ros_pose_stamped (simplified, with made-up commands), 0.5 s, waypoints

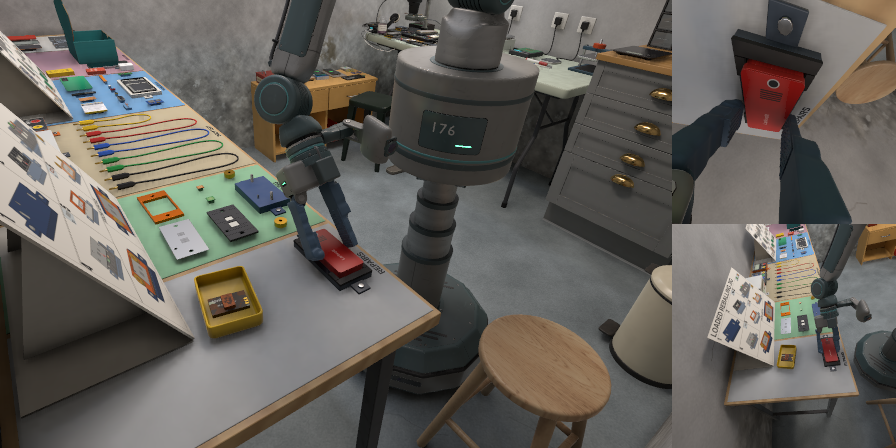R 595 -131 839, 32 56 -76, -80 59 10, 50. Base. Camera 1139 -4 1249, -80 -21 -56, -29 96 5
pose: {position: {x: 0.5947, y: -0.1315, z: 0.8391}, orientation: {x: -0.406, y: 0.846, z: 0.195, w: 0.284}}
gripper: {position: 0.0503}
base: {forward: 0.0000, left: 0.0000, turn_left: 0.000}

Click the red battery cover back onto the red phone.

pose: {position: {x: 0.5922, y: -0.1301, z: 0.8511}, orientation: {x: -0.399, y: 0.851, z: 0.197, w: 0.280}}
gripper: {position: 0.0584}
